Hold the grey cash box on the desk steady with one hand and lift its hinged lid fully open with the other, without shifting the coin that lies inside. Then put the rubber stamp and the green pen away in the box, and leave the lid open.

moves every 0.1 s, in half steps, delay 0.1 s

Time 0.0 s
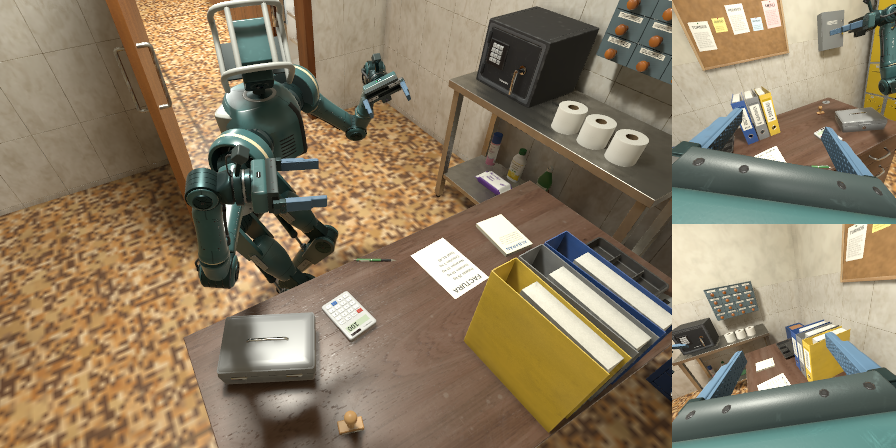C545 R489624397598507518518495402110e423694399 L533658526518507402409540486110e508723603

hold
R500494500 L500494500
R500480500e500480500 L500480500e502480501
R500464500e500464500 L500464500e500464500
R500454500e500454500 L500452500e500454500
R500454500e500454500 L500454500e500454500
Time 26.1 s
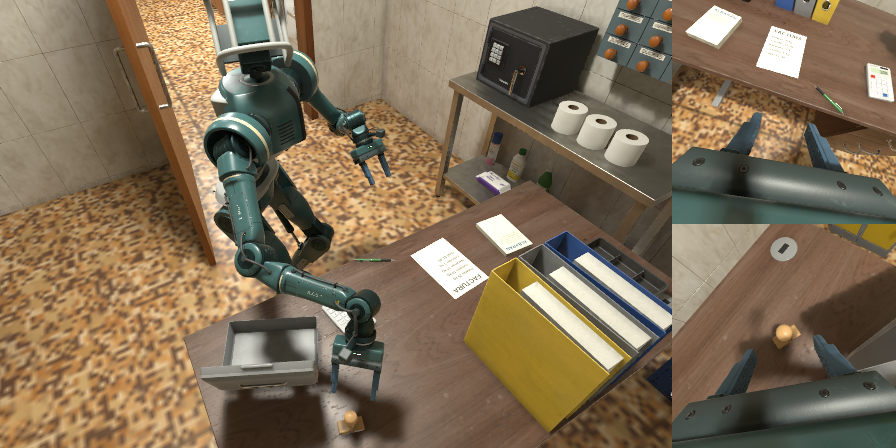C545 R504734340490584447402499517076e444694407 L528722517541574446420500439060e492722609

R500500500500500500497
hold
R500500500501500498497
hold
R500500500500500500497
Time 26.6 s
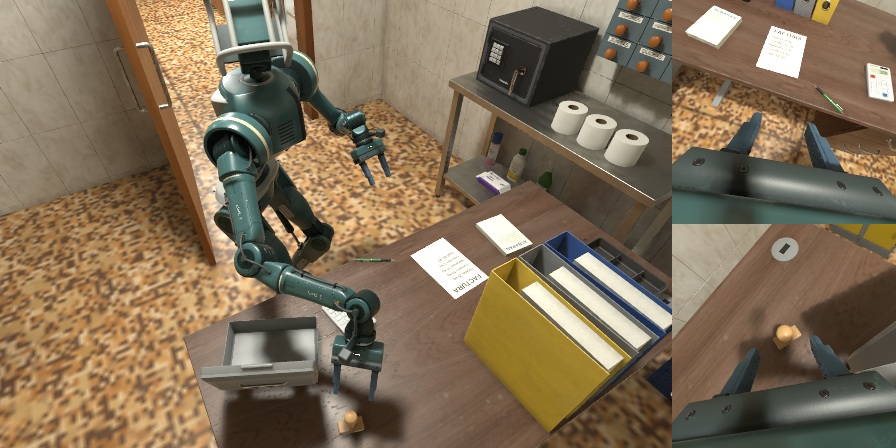C545 R504734340491584447401500517070e444694407 L528722517541574446420500440060e492722608

hold
R500500500500500500497
hold
R500500500500500500497
hold
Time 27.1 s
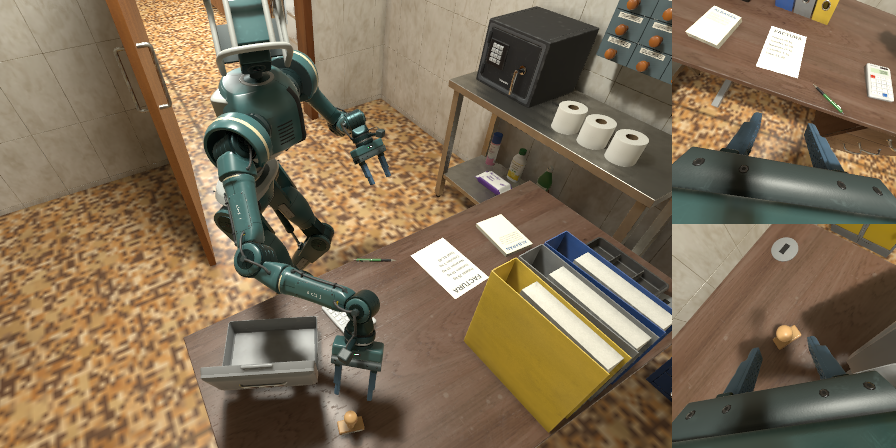C545 R503734340491584447401500517061e443694407 L528722517541574446420500440060e492722608

R500500500500500500497
R499506496500500500495
R500520487
R499536477
R498552466
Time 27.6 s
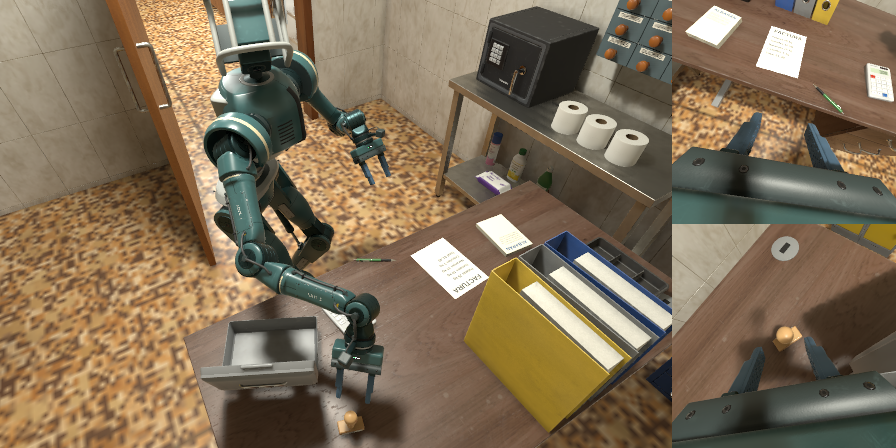C545 R503737338491584447401500517056e444695407 L528722517541574446420500440060e492722608

R497558461
R496554463
R498544472
R498532479
R498522485
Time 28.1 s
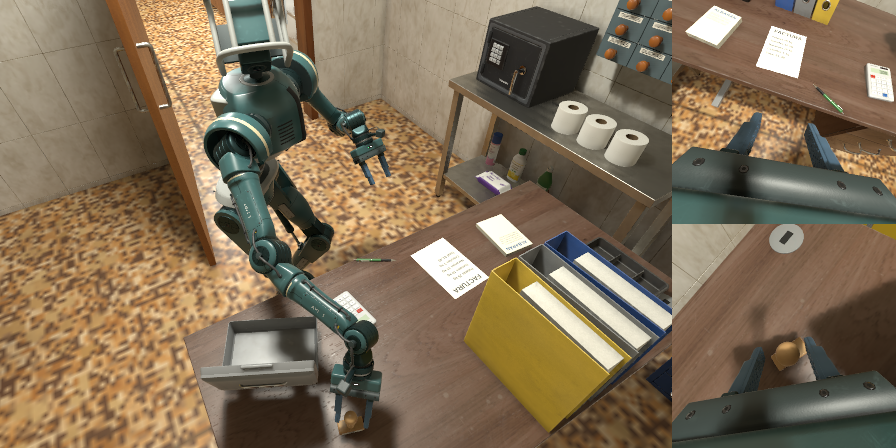C545 R503750330490584447401500517056e452694410 L528722517541574446420500439060e492722608

R498510493
hold
hold
R500500500500500500460
R500500500500500500460
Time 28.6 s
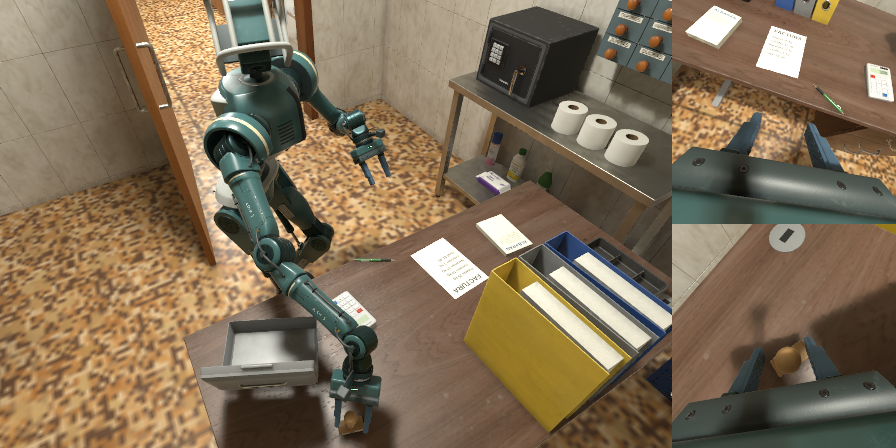C545 R502752329491584447401500517056e455693410 L528722517541574446420500440060e492722608

R500500500500500500460
R500500500500500500460
R500500500500500500462
hold
R500500500
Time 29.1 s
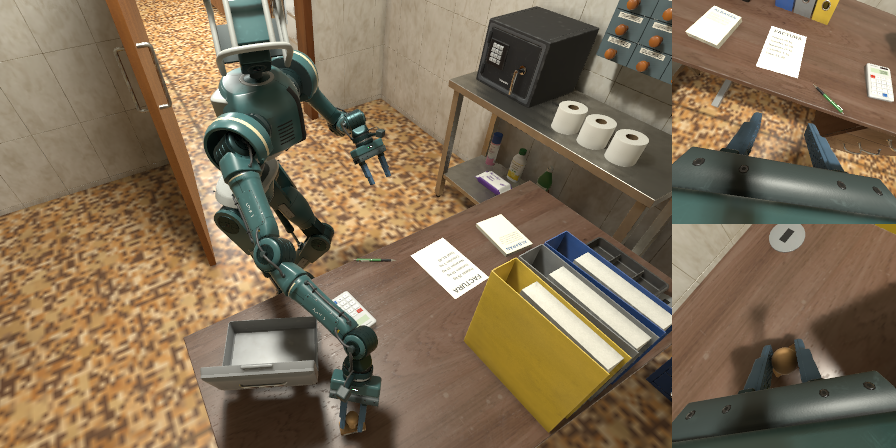C545 R502752329491584447401500517030e455693410 L528722517541574446420500440060e492722608

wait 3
R502480509
R503456518
R503436532
R503428545500498500500
R503440568500494500500
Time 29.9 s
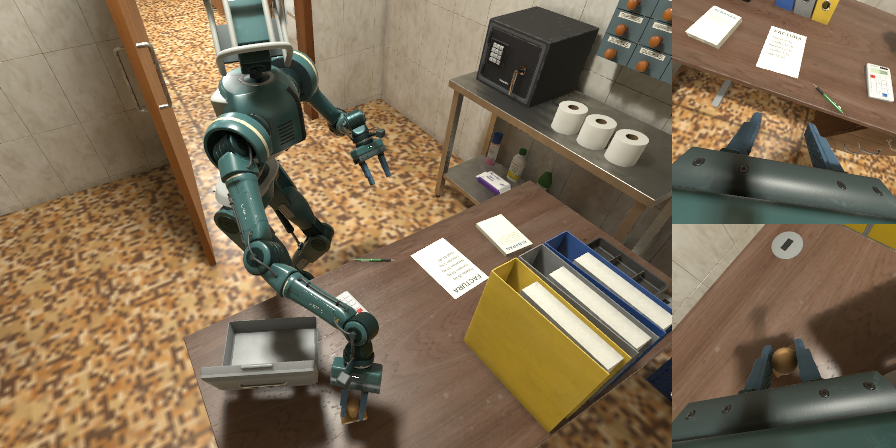C545 R503742334491584446401500517030e449694408 L528722517541574446420500440060e492722608

R501456588500492500500
R498474604502488501500
R492486608502486501500e445520502
R475494605501484502500
R456496597501482502500
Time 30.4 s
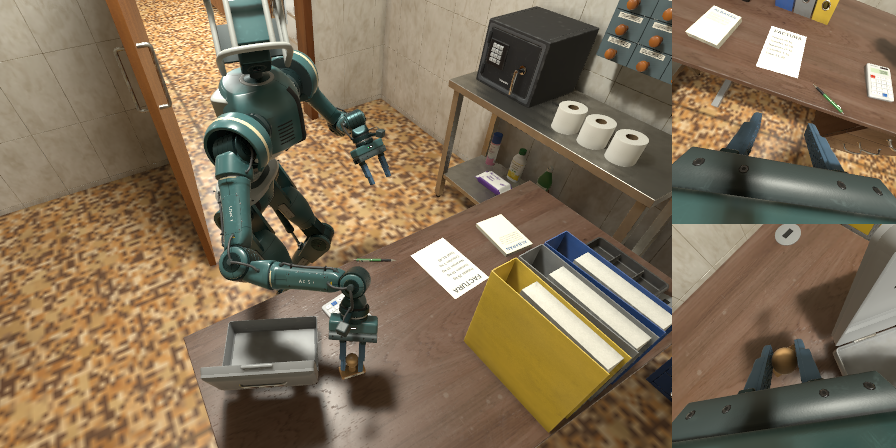C545 R502733358497584445400501506030e433698407 L528722517541574446420500440060e492721609

R436496581502482501500
R424500565502482501500e396470492
R420502551502482501500e398482507
R421500541502482501500e404508527
R417500533502482501500e403520544
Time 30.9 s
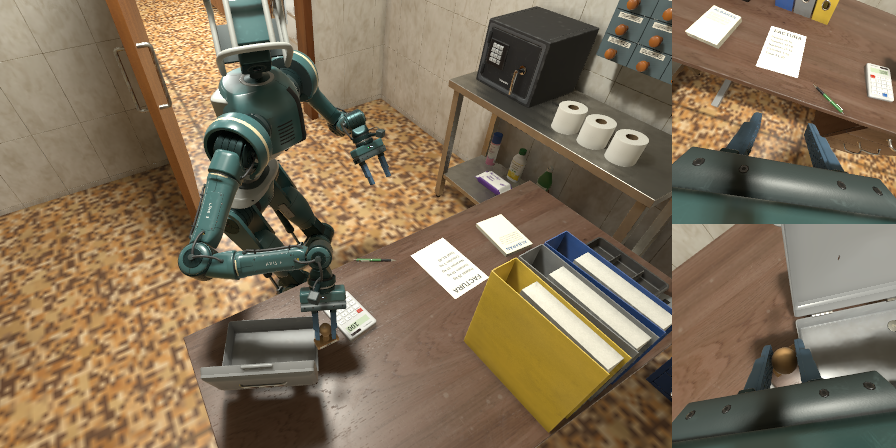C545 R485733376507584446401501489030e409694406 L528722517541574446420500440060e492722609

R414502530499484502500e401516552
R419500528499486502500e408510556
R437498521499488502500
R459500513
R480500504500498500500
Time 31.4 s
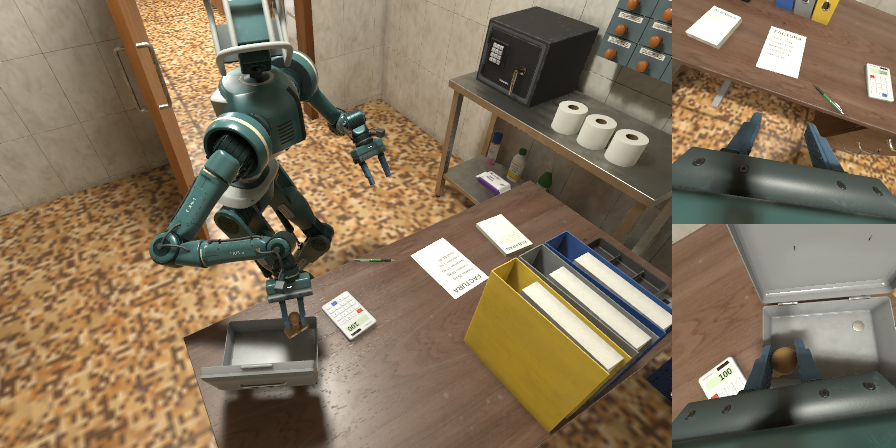C545 R466733384513584447403500475030e386698418 L528722517541574446420500440060e492721609

R494500500
hold
hold
hold
R502516501
R502534499
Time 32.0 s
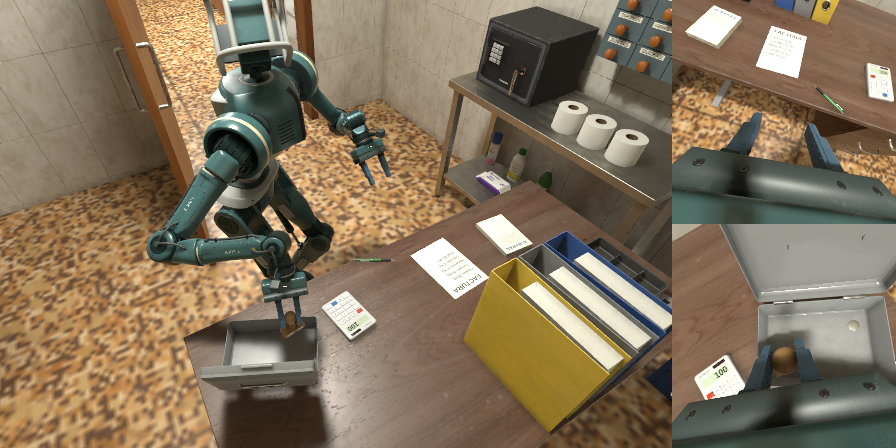C545 R465733384514584447403500475030e383698421 L528722517541574446420500440060e492721609

R504552499
R504560499
R504556499
R504548499
R502536501
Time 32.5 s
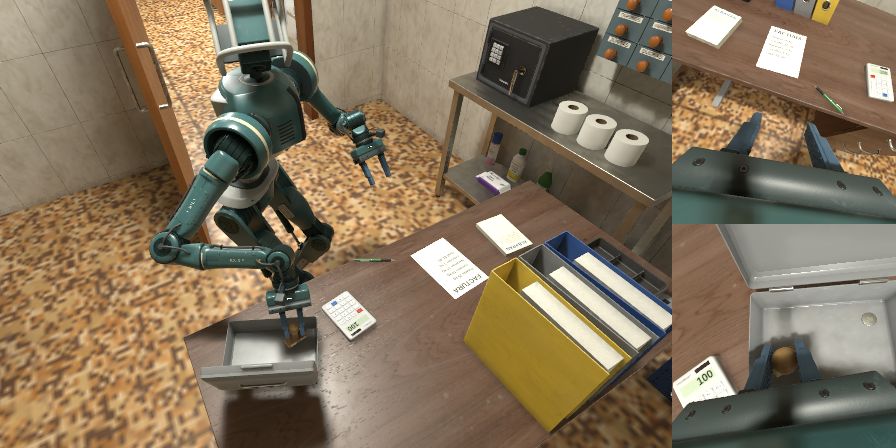C545 R466747384513584447403500475030e383700422 L528722517541574446420500439060e492721609

R499526502
hold
R500504500500500500520
hold
hold
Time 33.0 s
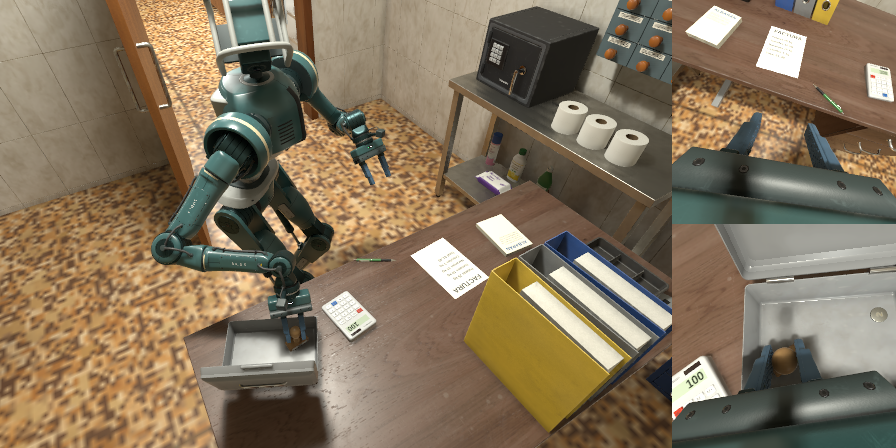C545 R466751384513584447403500475034e384702423 L528722517541574446420500440060e492721609

hold
hold
hold
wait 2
R498478508
R495454515500500500482
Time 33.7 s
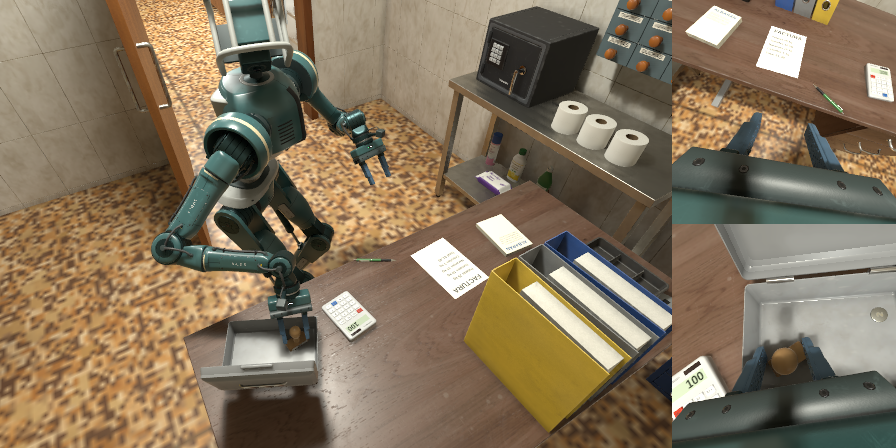C545 R466751384513584447403500475050e384702423 L528722517541574446420500440060e492721609

R498434527500498500500e497492495
R508430536499494502500e503494490
R531456549501482502500
R554490558503470503500
R564514565503464503500
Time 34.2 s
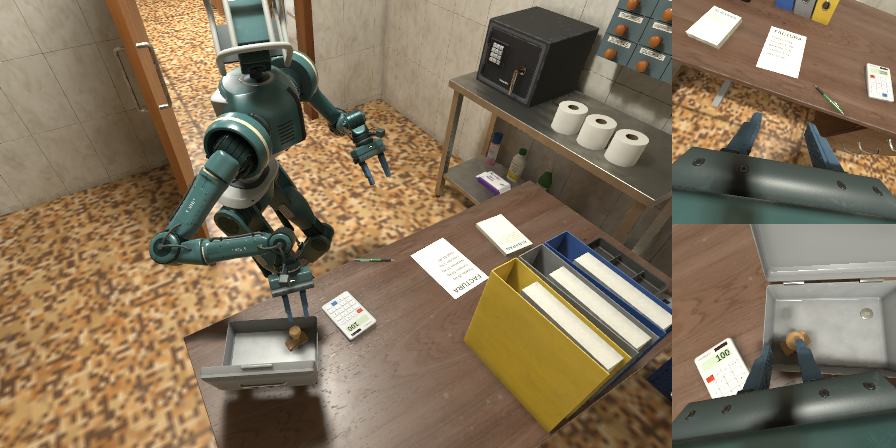C545 R470737393518584449406499467032e384699421 L528722517541574446420500439060e492722608

R565520570503462503500
R563520575503460503500e545502474
R562520577504460501500e549512483
R562520579504462501500e551522490
R559518581504460501500e553528497
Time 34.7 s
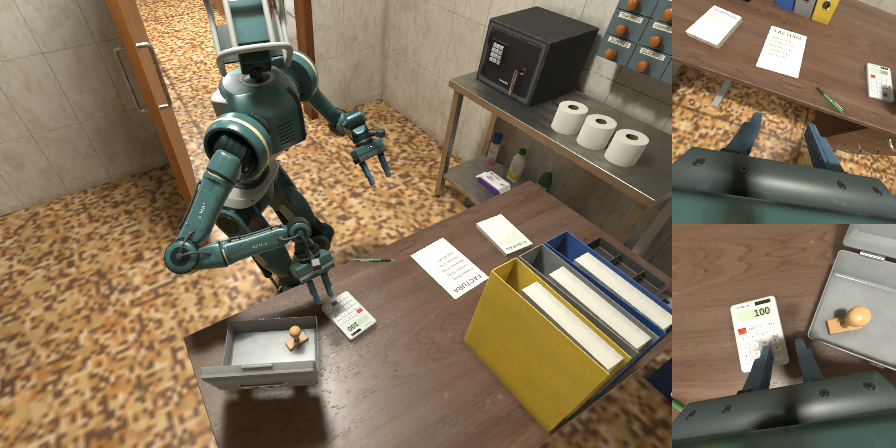C545 R486742412531586459423498437032e396699413 L528722517541574447420500439060e492722608

R557516582504460501500e553534505
R554516583504460501500e552538514
R554514583503462503500e554538514
R552514583503462503500e555536519
R551514580504460501500e552534520
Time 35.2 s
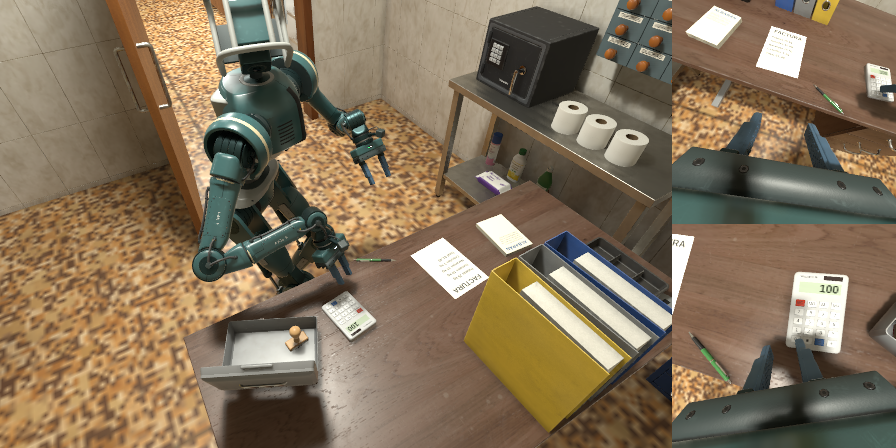C545 R500746434540588474449497414032e410708415 L528722517541574446420500439060e492722608

R549514580504460501500e552532522
R552514578503462503500e557532526
R552514576503462503500e559526526
R551516572504464501500e555522525
R547516564504468501500e549518523
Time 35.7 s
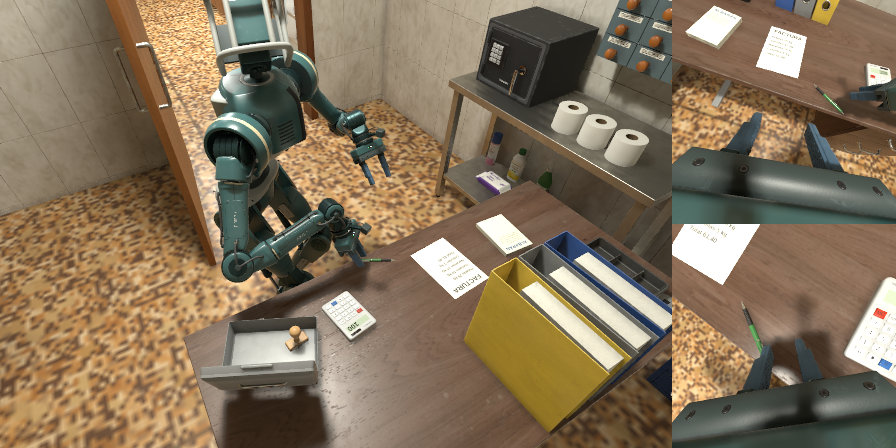C545 R514751454544589491482498402032e425716421 L528722517541574446420500439060e492722608

R535512550504476501500
R523508534502482501500
R511504518
hold
R500500500500500500500
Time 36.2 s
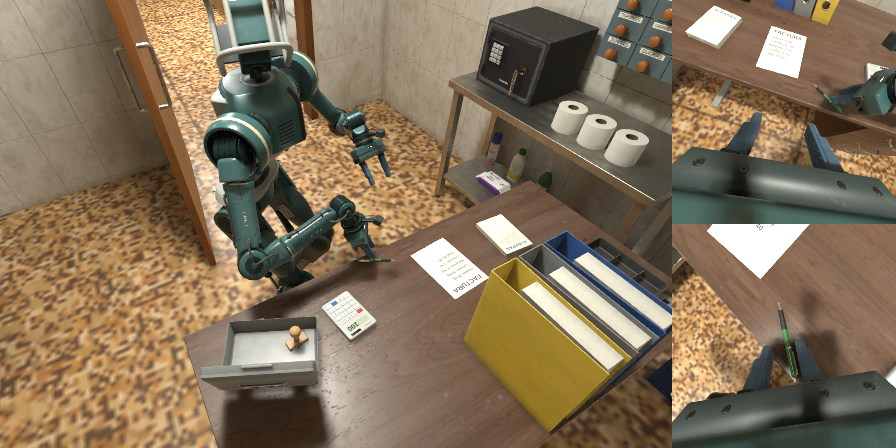C545 R521753464544590499499500400032e434719425 L528722517541574446420500439060e492722608

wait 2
R502504499
R504508499
R506510500
R506510500
R506510500
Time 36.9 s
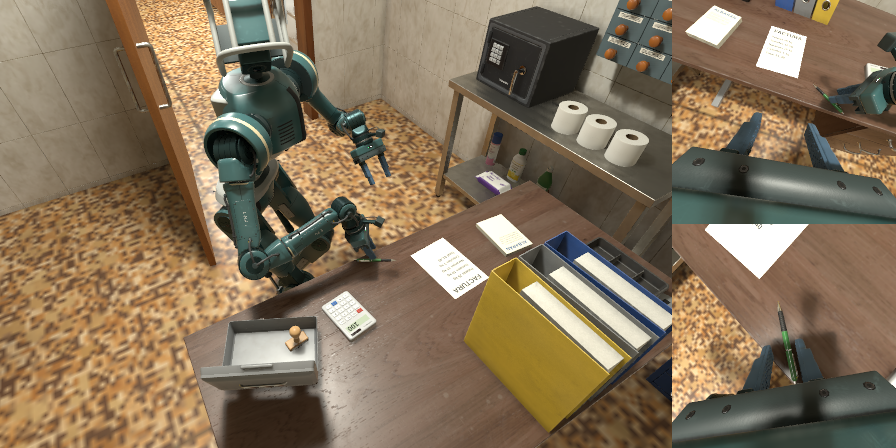C545 R522755464544590499499500400032e435720426 L528722517541574446420500439060e492722608

R506510500
R506510502
R506510502
R506510500
R507510498
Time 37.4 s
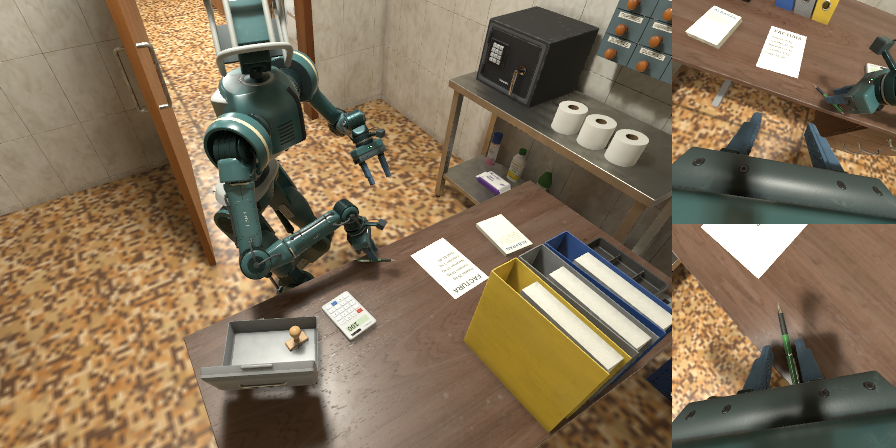C545 R524757464544590499499500400032e435720426 L528722517541574446420500439060e492722608

R506510500
R506510500
R506510500
R506508500
R506508500
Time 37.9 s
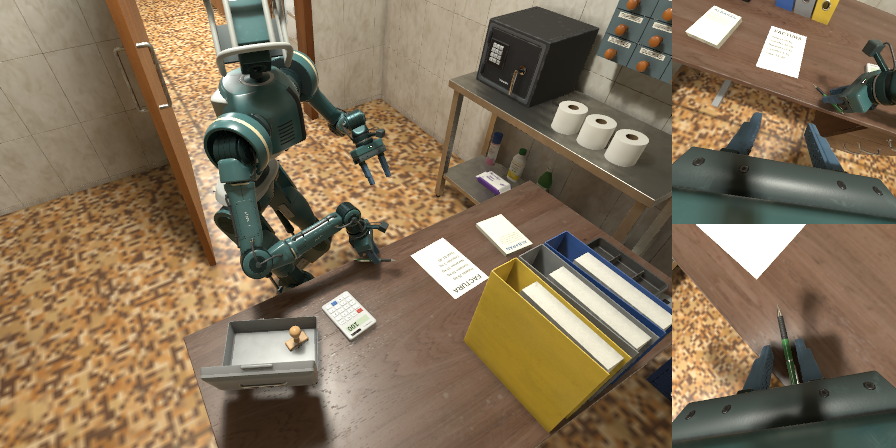C545 R525760464544590499499500400032e436721427 L528722517541574446420500439060e492722608

R504510499
R500510500
R500510500
R500512500
R500512500
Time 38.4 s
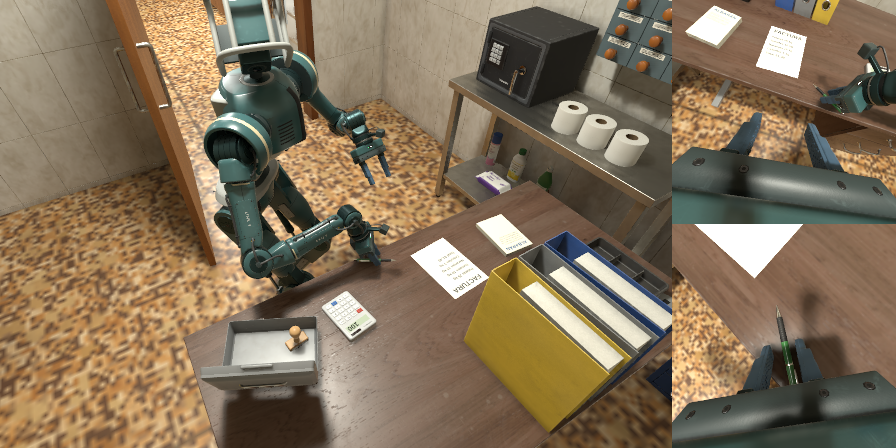C545 R526762463544590499499500400032e436721428 L528722517541574446420500440060e492722608

R500500500
hold
hold
hold
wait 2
R498500499500500500468
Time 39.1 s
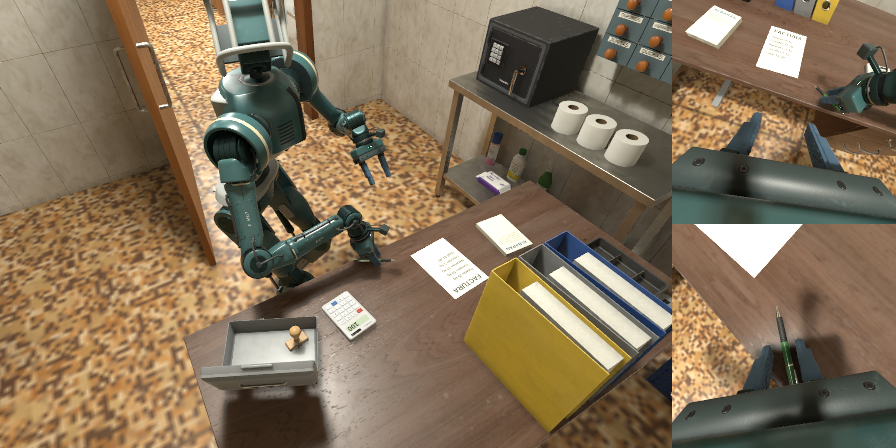C545 R526763463544590499499500400032e436721428 L528722517541574446420500439060e492722608

hold
R499500502
hold
hold
hold
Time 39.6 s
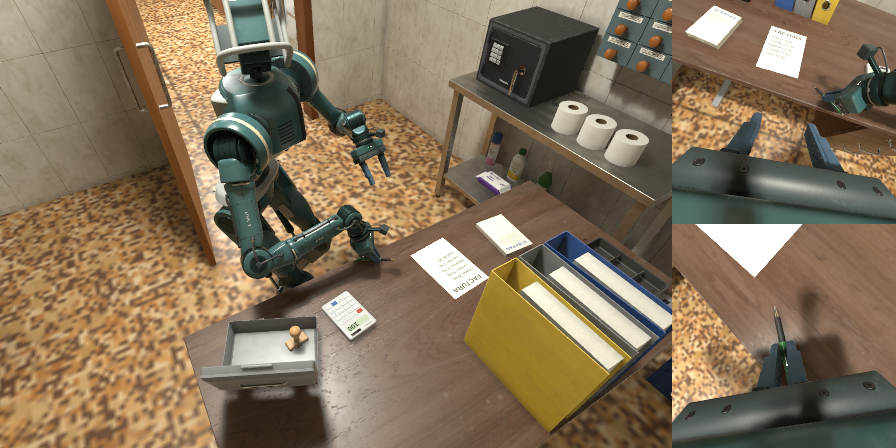C545 R526763464544590499499500400009e436721428 L528722517541574446420500440060e492722608

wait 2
R500480494
R498456487500502500500
R490438470500506500500
R478434454500512500500
R458442437500518500500e462472461
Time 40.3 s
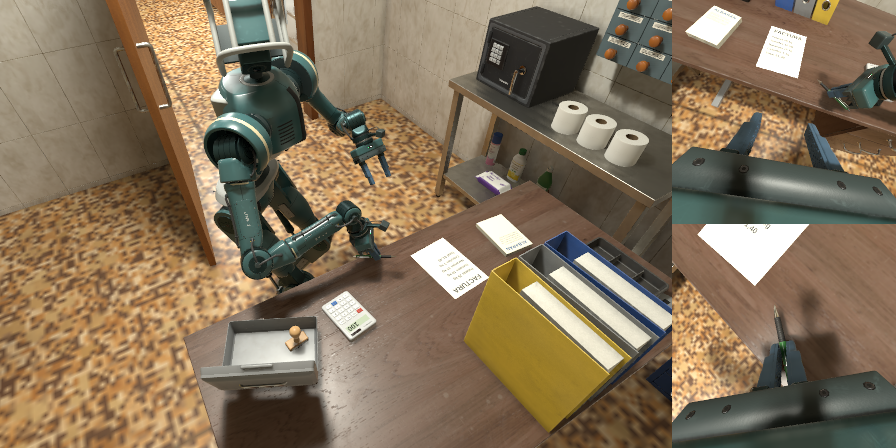C545 R525755461544590498497500400009e437718425 L528722517541574446420500440060e492722608

R443458426499522502500e441468459
R434468420499524502500e430460456
R435470418500526500500e426450455
R434472413500528500500e424440454
R437474412499528502500e425428457
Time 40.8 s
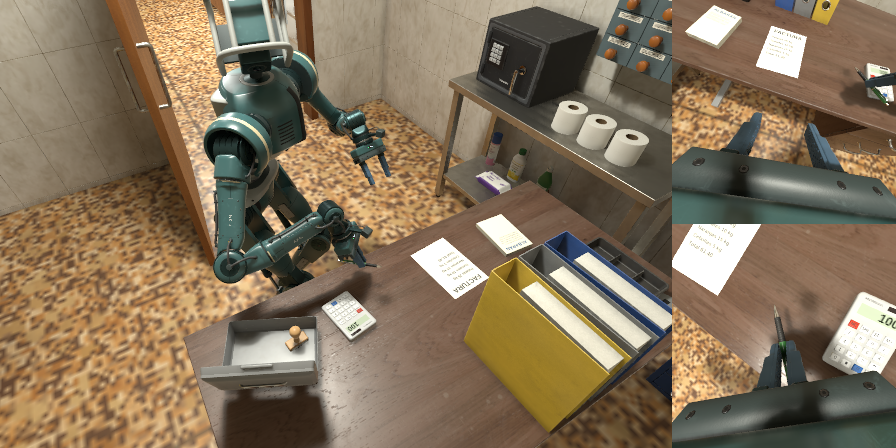C545 R511743442543590490477500403009e421708413 L528722517541574446420500440060e492722609

R435476409499528502500e424416460
R437476412499526502500e426408467
R441474419500524500500e430422483
R445474425500522500500e430470510
R442474424500524500500e426512536
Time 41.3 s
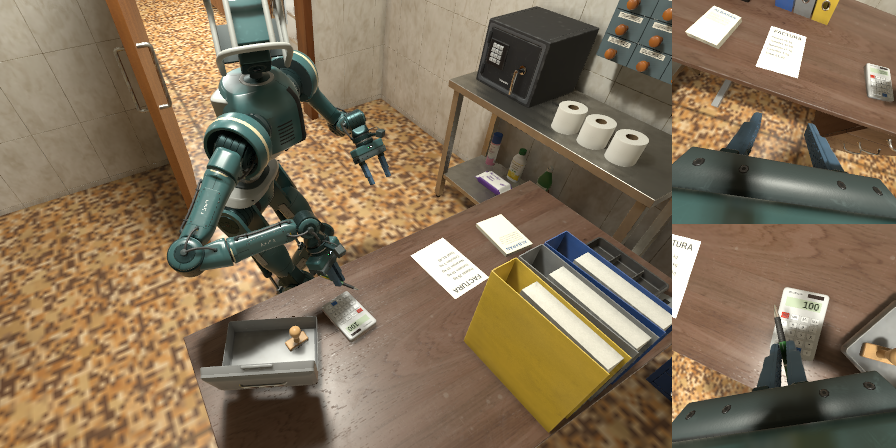C545 R494736419539590481455501411009e402687405 L528722517541574446420500440060e492722609

R433474419499526502500e427530549
R422478418498526501500e431532556
R417486423498524501500e437540564
R413498428499522502500e440538568
R410510433499520502500
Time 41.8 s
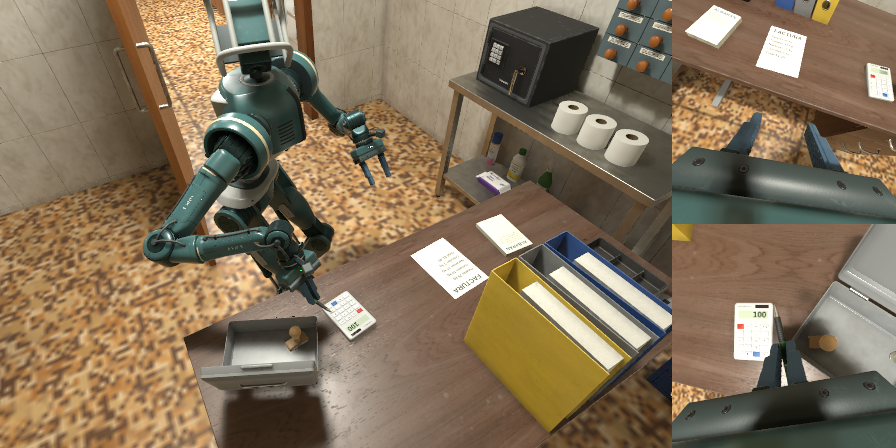C545 R476730399535590473437501422009e383693417 L528722517541574446420500440060e492722608

R408526437499516502500
R411536442499512502500
R419540448500510500500
R426540455500508500500
R440534463498506499500
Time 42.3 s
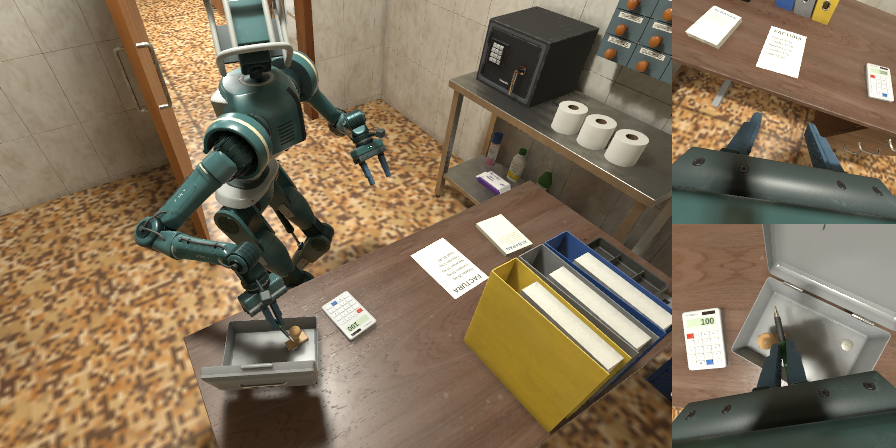C545 R454736383530590469428501431009e370697433 L528722517541574446420500440060e492722608

R458526475
R477514487500502500500
R489506495
hold
R500500500
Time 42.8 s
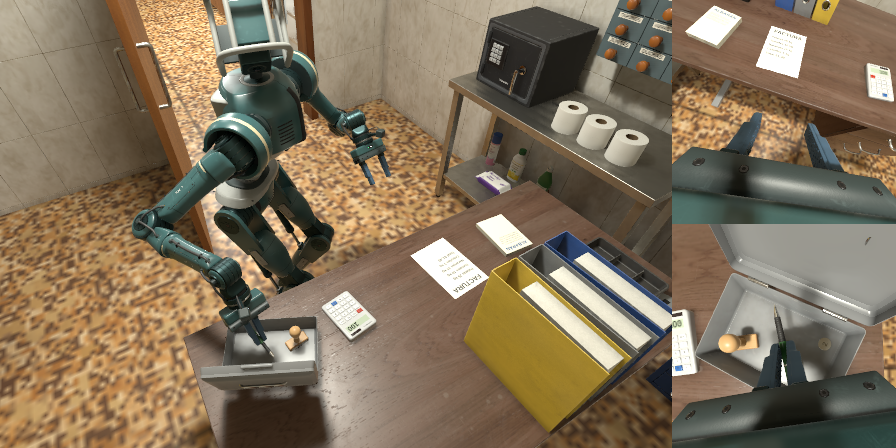C545 R444742377530590468426501433009e366697439 L528722517541574446420500440060e492722608

hold
R502512501
R502528501
R500548500e507518511
R499562502e509522513
R499564502e509522513
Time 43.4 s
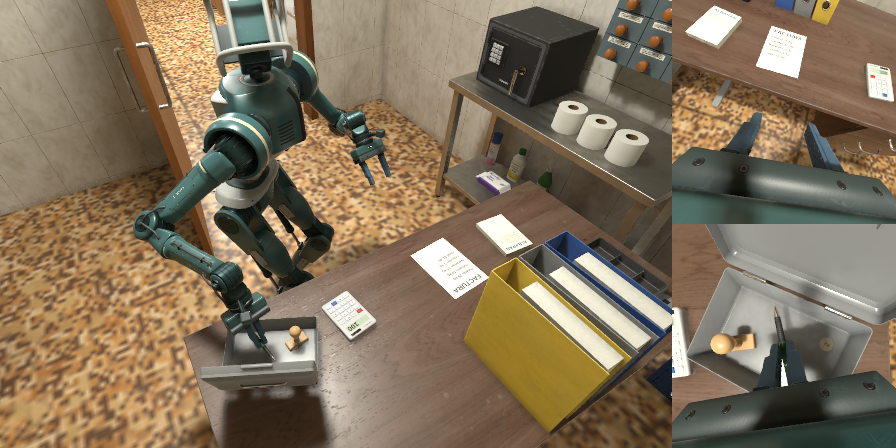C545 R444747377529590468426500433009e367699440 L528722517541574446420500440060e492722608

R499554502
R500540500
R500530500
R499518502
R499506502500500500515
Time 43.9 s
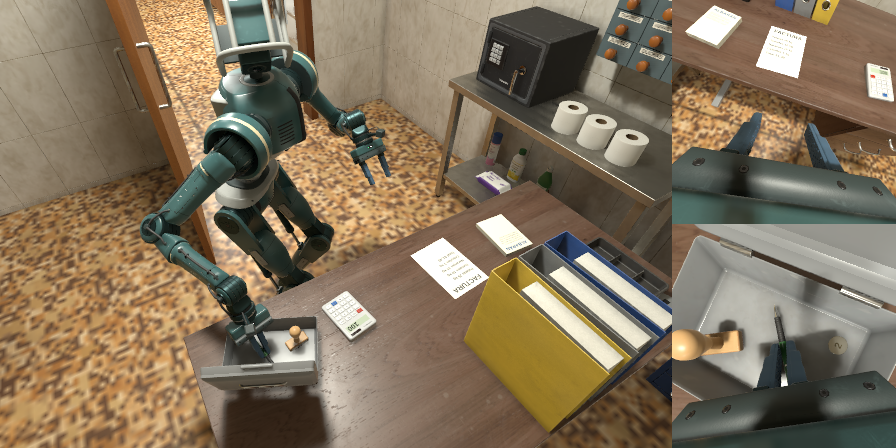C545 R444760377529590468426500433009e369703442 L528722517541574446420500440060e492722608

hold
hold
hold
hold
hold
R500478500
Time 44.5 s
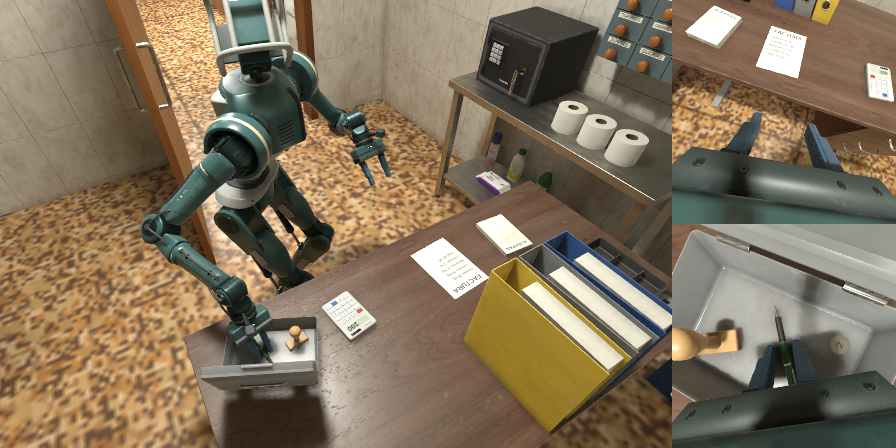C545 R444761378529590468426500433024e369703442 L528722517541574446420500440060e492722608

R498452501
R497428503e487480496
R498416506e489478495
R506408508e491478487
R517410513498500499521
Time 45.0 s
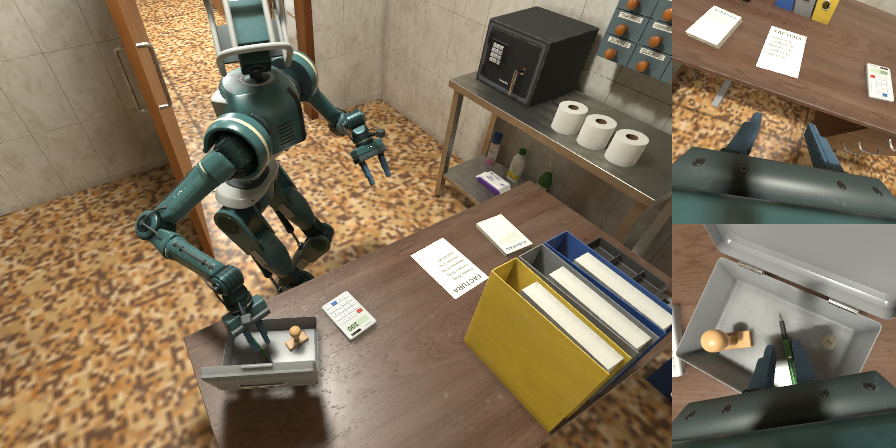C545 R443747378530590468426500433024e367699441 L528722517541574446420500439060e492722608

R541422523
R567436533496502499500
R587452537495502496500
R597464538495502496500
R599468540495502494500
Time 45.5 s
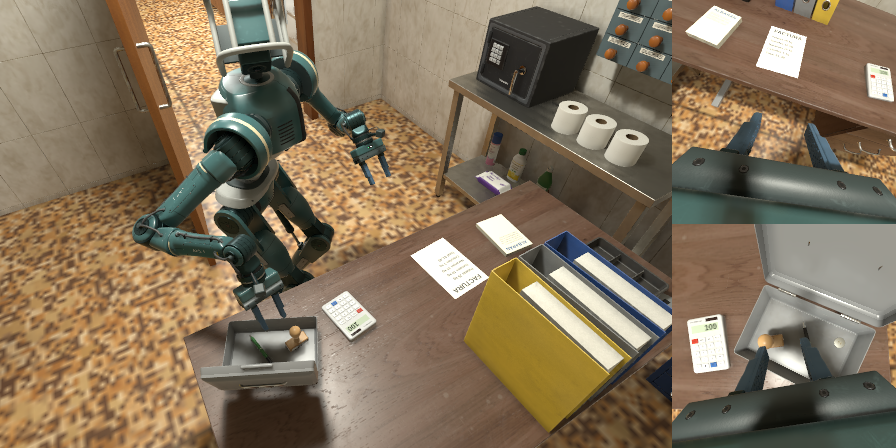C545 R456728385531588465425500434045e371696431 L528722517541574446420500439060e492722608

R597470544495502494500
R589470546497502497500
R578470545497502497500
R559476534497502497500e559468449
R540484527
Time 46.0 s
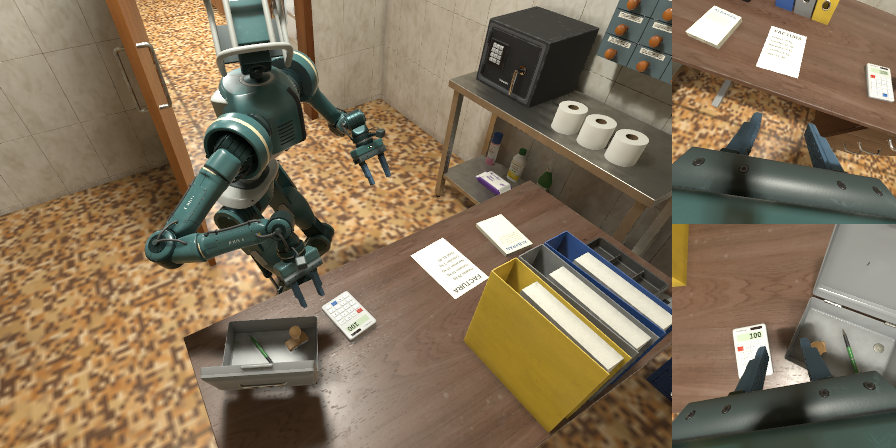C545 R480720396533586460423500436045e389689411 L528722517541574446420500439060e492722608

R521492515
hold
R502500501
hold
hold
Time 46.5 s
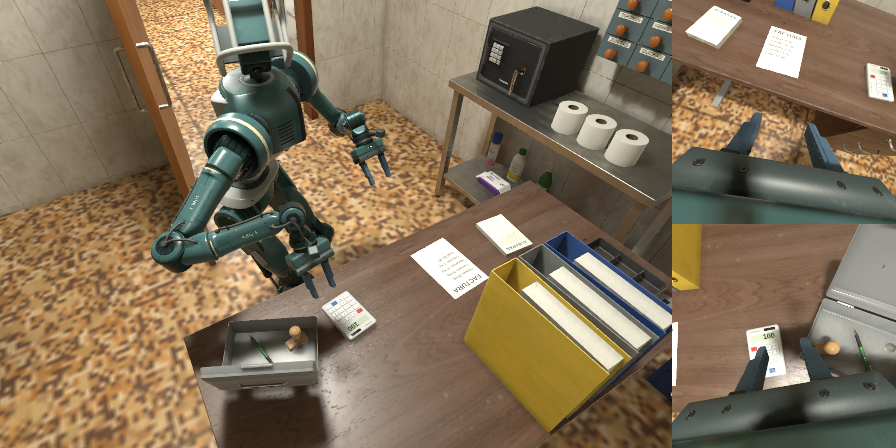C545 R486718400533585460423500436045e396685406 L528722517541574446420500439060e492722608

hold
hold
hold
hold
hold
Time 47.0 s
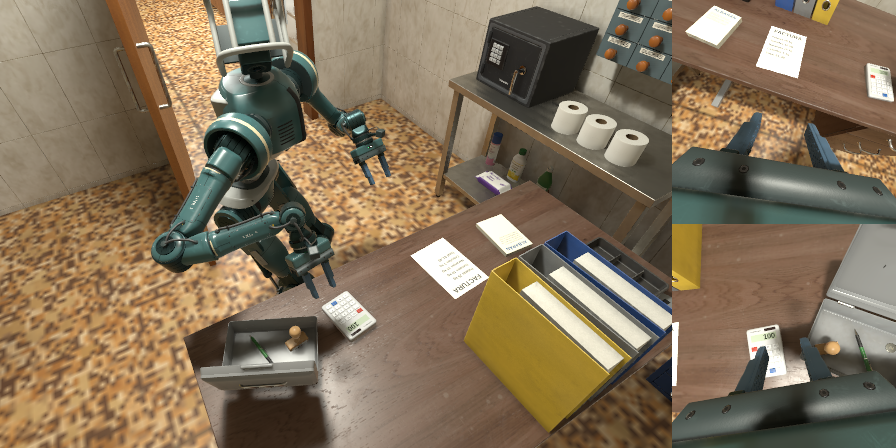C545 R486718400533585460423500436045e396685406 L528722517541574446420500439060e492722608

done
